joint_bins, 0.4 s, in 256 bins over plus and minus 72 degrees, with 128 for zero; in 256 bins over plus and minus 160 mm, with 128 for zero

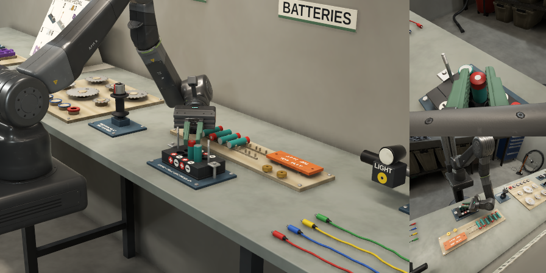R joints -7 64 84 -38 96 -20, 471 -136 90, -63 -70 -33, -74 67 0, 20. Torso joints 503. Camera -531 -1463 693, 58 74 -34, 79 -62 1

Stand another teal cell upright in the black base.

128 129 128 128 127 128 81 128
